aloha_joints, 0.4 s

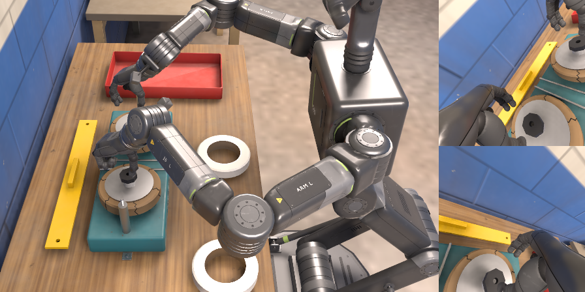R joints 103 27 -92 90 60 -90 88, 592 -127 981, 1 0 -100, 90 -43 1, 54, tips 15 12 124, 24 81 125, 6 81 125, -10 40 66, -21 39 60. L joints 93 38 -77 92 70 -69 29, 589 125 980, 1 1 -100, -90 44 0, 54, tips 15 -12 124, 24 -81 125, 7 -82 125, -10 -40 66, -21 -39 59. Torso joints 244. Base. Camera 396 987 1851, -4 -73 -68, -100 2 4
[1.620, 0.658, -1.346, 1.600, 1.230, -1.204, 0.506, 0.56, 0.015, -0.012, 0.124, 0.024, -0.081, 0.125, 0.007, -0.082, 0.125, -0.010, -0.040, 0.066, -0.021, -0.039, 0.059, 1.798, 0.478, -1.602, 1.576, 1.040, -1.576, 1.534, 0.56, 0.015, 0.012, 0.124, 0.024, 0.081, 0.125, 0.006, 0.081, 0.125, -0.010, 0.040, 0.066, -0.021, 0.039, 0.060, 0.244, 0.000, 0.000, 0.000]

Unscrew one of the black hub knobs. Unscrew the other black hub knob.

[1.613, 0.668, -1.345, 1.665, 1.235, -1.206, 0.519, 0.56, 0.015, -0.012, 0.124, 0.024, -0.081, 0.125, 0.007, -0.081, 0.125, -0.010, -0.040, 0.066, -0.021, -0.039, 0.059, 1.802, 0.455, -1.606, 1.622, 1.056, -1.639, 1.627, 0.56, 0.015, 0.012, 0.124, 0.024, 0.081, 0.125, 0.006, 0.081, 0.125, -0.010, 0.040, 0.066, -0.021, 0.039, 0.059, 0.243, 0.000, 0.000, 0.000]
